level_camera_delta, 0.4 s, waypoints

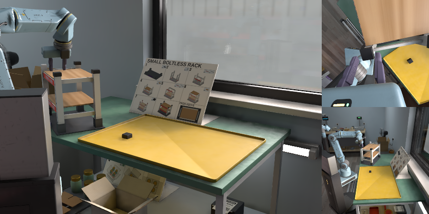R -395 209 1411, -17 93 33, 89 0 46, 40. Base. Camera 492, 0 26 97, 100 0 0

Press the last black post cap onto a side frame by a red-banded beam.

R561502484504520489497
